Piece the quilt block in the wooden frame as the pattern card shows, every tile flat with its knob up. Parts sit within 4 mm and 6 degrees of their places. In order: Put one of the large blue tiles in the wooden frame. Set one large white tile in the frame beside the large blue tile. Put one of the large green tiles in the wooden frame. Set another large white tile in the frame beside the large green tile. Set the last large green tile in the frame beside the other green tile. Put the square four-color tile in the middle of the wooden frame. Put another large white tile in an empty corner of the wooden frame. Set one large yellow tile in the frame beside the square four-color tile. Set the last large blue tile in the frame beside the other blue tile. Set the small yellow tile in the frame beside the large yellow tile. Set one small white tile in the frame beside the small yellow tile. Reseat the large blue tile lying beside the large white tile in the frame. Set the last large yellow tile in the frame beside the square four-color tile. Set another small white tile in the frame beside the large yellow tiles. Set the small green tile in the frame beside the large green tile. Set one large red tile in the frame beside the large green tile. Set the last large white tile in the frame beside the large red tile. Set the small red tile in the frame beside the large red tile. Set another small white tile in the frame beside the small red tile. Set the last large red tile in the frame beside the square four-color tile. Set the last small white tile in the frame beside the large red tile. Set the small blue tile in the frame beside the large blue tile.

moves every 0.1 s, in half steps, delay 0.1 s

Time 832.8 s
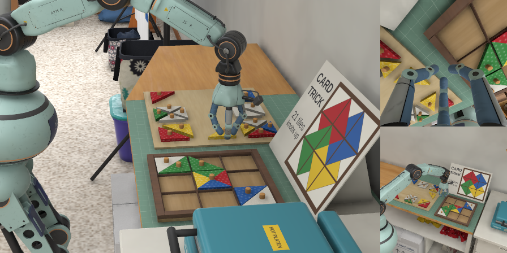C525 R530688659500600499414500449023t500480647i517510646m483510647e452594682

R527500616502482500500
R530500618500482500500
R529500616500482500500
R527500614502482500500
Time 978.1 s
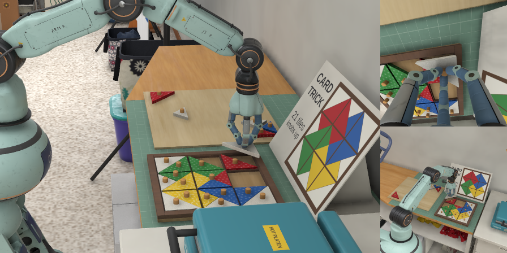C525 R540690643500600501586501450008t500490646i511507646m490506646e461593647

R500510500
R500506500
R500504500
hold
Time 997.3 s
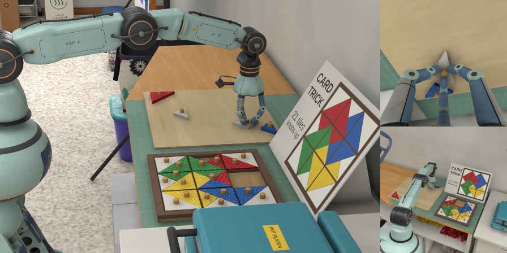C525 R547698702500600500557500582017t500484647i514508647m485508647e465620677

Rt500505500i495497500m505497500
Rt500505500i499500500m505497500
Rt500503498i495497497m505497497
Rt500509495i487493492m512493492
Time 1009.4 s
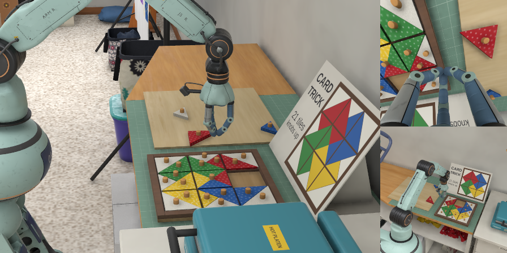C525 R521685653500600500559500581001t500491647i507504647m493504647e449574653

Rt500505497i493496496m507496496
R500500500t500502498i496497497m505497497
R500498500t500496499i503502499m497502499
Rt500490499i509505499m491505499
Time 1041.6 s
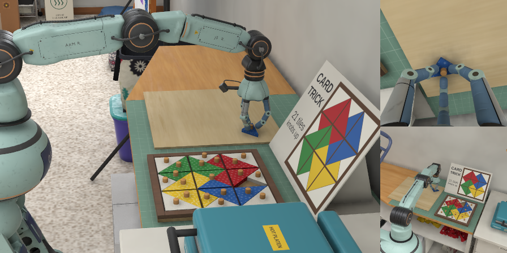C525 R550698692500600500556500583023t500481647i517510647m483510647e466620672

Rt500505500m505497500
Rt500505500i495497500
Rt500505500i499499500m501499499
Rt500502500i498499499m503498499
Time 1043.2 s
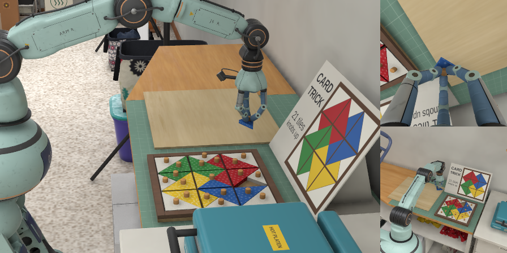C525 R545685676501600500578499562008t500488646i512507646m491505646e463601665

R476500370500570502500i481488488
R482500364500572500500
R486498366498570500500
R492500366498570502500t500514492i482488488
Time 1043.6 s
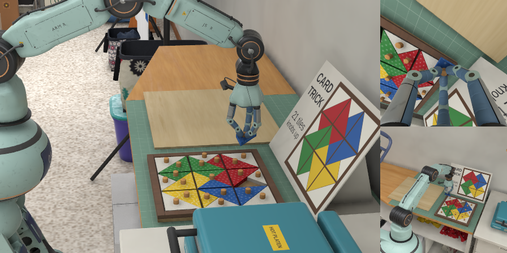C525 R541685647500600501599500514008t500488646i511507646m491505646e460591651

R498500368500568500500
R502504376500566500500
R505508390498558500500
R507514414498546500500
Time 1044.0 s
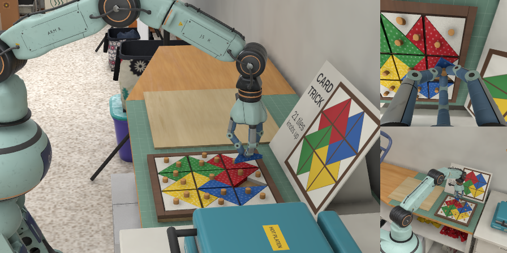C525 R540686620500600501593500464008t500488646i511507646m491505646e460593637

R507518442498532500500
R506524466498518500500
R502526484500508500500
R500520494
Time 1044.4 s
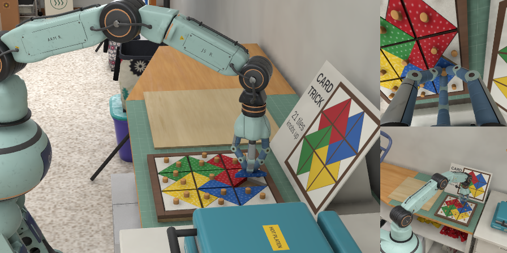C525 R541690608499600500584500445008t500488646i511507646m491505646e462601630

R500510500
R500506502
R500504500
hold
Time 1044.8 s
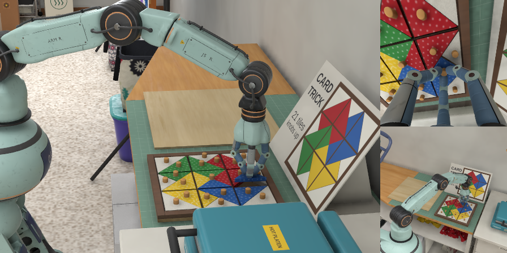C525 R541692608500600500583500445008t500488646i511507646m491505646e462602630

hold
hold
R500502498500498500500
R500504494t501513493i482487488m517492490
R500506494
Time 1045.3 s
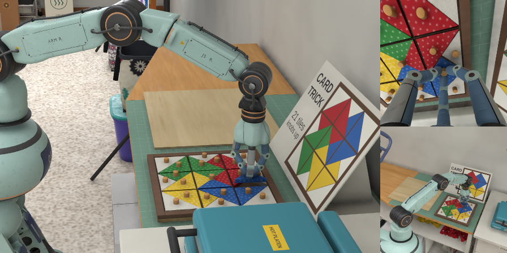C525 R541693608500600500584500445008t500488646i511507646m491505646e462602630

R500506496
R500508498
R500512500
R500512500
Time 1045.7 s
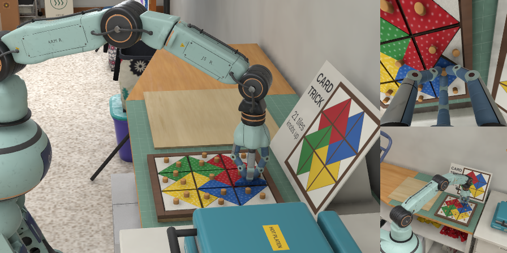C525 R541695607500600500584500445008t500488646i512506646m491505646e462603629

R500512500
R500510500
R500512500
hold
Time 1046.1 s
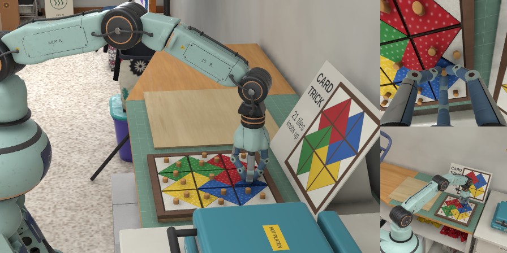C525 R541696607500600500584500445008t500488646i512506646m492505645e463605629

R500510498
hold
Rt501514493m515493491
R500508496500498500500t501514493
R500504498t501514492
R500500498
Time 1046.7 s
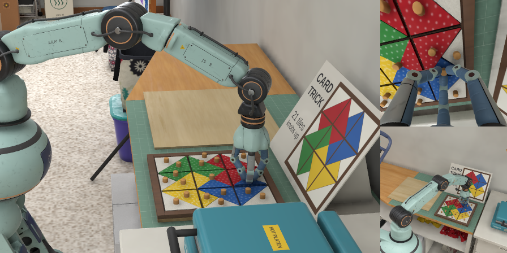C525 R541696607500600500584500446008t500488646i512506646m492505645e463604629

R500500500t501514492
R500502500t501514493
R500506500t501514493m515493491
R500508500t501514493
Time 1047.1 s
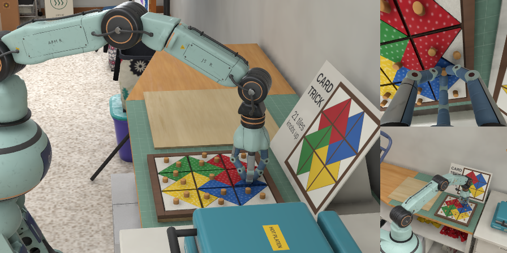C525 R541696607500600500584500446008t500488646i512506646m492505645e463604629

R500508500t501514492
R500508498t501514492
Rt501514492m514493491
Rt501514492
Rt501514492
R500502500t501514493
R500498500t502514493
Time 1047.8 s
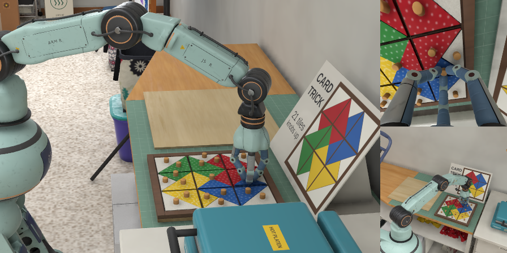C525 R541697607500600500584500446008t500488646i512506646m491505645e463604629

R500498502t502515493
R500500502t502515492m514493492
R500504502t502515492
R500508500t502514492
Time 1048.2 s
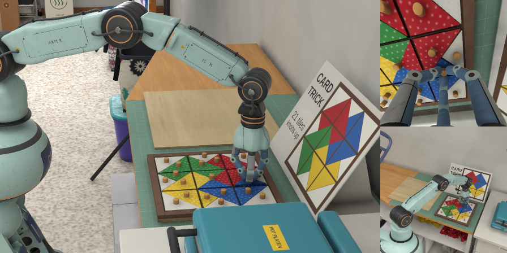C525 R541696608500600500584500446008t500488646i512506646m491505646e463604629

Rt502514492i481486487
Rt502514492
Rt502514492i482487488
R500502500t502514492
Rt502514492
Rt502514492
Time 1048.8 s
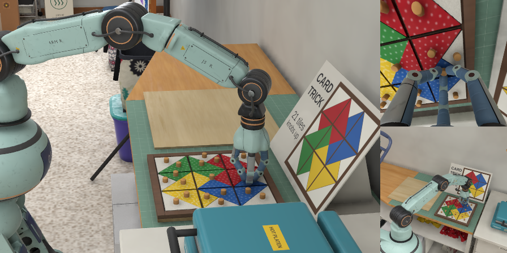C525 R541697608500600500584500446009t500487646i512507646m490505646e463605629

Rt501507496i491493494m508496496
Rt500500501i499500500m501500500
R500500500t500498500i502501500m498501500
Rt500496500i504502500m496502500
R500496500t500494499i505502499m494504499
R500488500t500494500i505503500m494504500
R498476500t500497500i502502500
R496464500m498501501
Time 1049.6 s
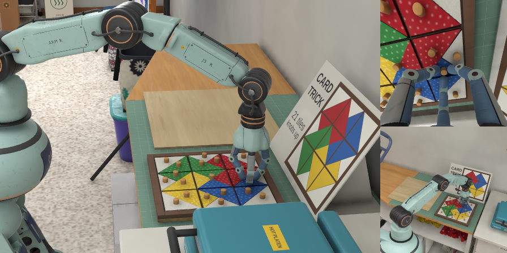C525 R541696608500600500584500446020t500482646i517509646m485508646e463604629

R490454502t500488500i510506500m489506500
R482444506t500476500i520512500m479512500
R470438508t500470501i530517500m470517500
R460436511t500462500i534519500m466520500
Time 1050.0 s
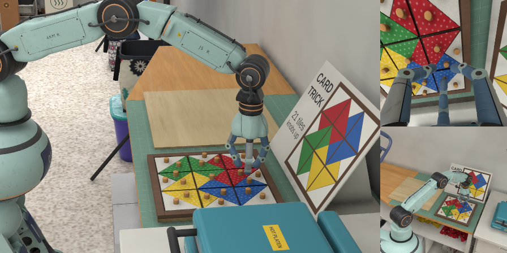C525 R539686608500600500584500446041t500471647i524514646m476514646e460596630

R456436511t500461500i535520500m465520500
R454436511t500468499i527515499m473516499
R456442511t500483499i517510499m483510499
R460448511t500494499i507504499m493504499
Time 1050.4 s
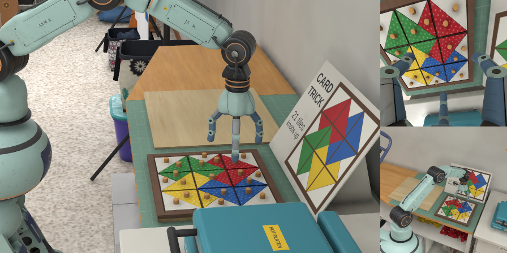C525 R530672611501600500584499446133t500425647i564537647m436537647e451580633

R468460508t500498500
R476472506
R486486504
hold
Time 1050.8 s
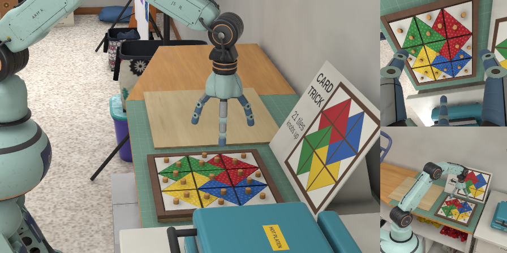C525 R522663613500600500584500446142t500418647i571541646m429541646e444570635

R500500500
hold
hold
hold
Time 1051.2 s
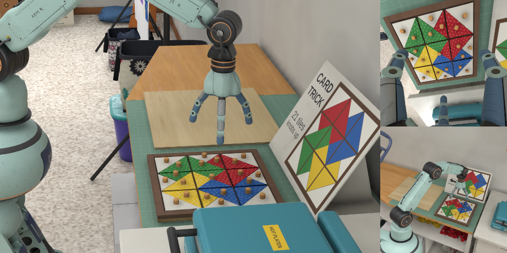C525 R522663613500600500584500446142t500418647i571541646m429541646e444570635

hold
hold
hold
hold
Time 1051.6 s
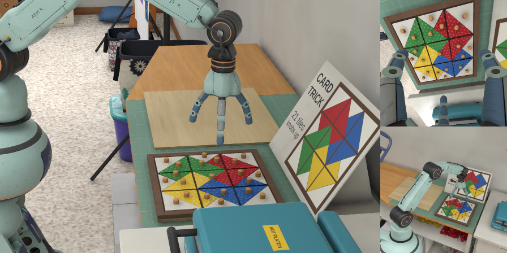C525 R522663613500600500584500446142t500418647i571541646m429541646e444570635

hold
hold
hold
hold
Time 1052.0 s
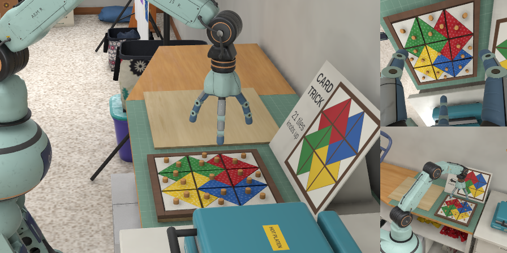C525 R522663613500600500584500446142t500418647i571541646m429541646e444570635

done
